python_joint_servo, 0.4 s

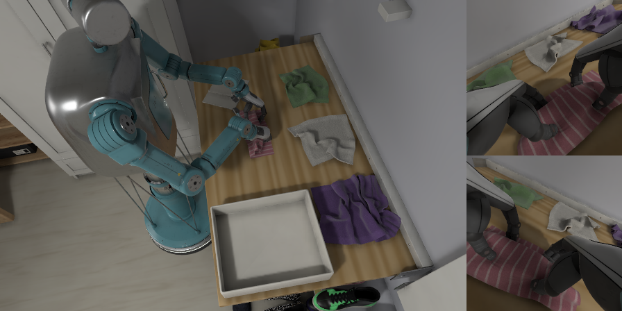R joints 26 8 -45 82 12 -63 56, 459 -13 804, -17 33 -93, 98 -6 -20, 36, tips 15 21 124, 21 72 125, 5 73 125. L joints 23 14 -34 86 22 -64 35, 467 84 811, -21 -30 -93, -98 6 21, 36, tips 15 -21 124, 21 -73 125, 5 -72 126. Torso joints 391. Base. Camera 328 -798 1915, 1 55 -84, 98 -18 -11
right.servo_j([0.451, 0.148, -0.789, 1.430, 0.211, -1.101, 0.977])
right.gripper.move(0.036)
right.move_thumb(0.015, 0.021, 0.124)
right.move_index(0.021, 0.072, 0.125)
right.move_middle(0.005, 0.073, 0.125)
left.servo_j([0.395, 0.242, -0.586, 1.493, 0.392, -1.121, 0.619])
left.gripper.move(0.036)
left.move_thumb(0.015, -0.021, 0.124)
left.move_index(0.021, -0.073, 0.125)
left.move_middle(0.005, -0.072, 0.126)
torso.move(0.391)
base.move(0.000, 0.000, 0.000)

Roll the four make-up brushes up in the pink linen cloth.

right.servo_j([0.529, 0.123, -0.749, 1.362, 0.370, -1.230, 0.914])
right.move_index(0.022, 0.072, 0.125)
right.move_middle(0.004, 0.073, 0.125)
left.servo_j([0.489, 0.213, -0.577, 1.390, 0.494, -1.255, 0.588])
left.move_thumb(0.015, -0.022, 0.124)
left.move_index(0.021, -0.072, 0.125)
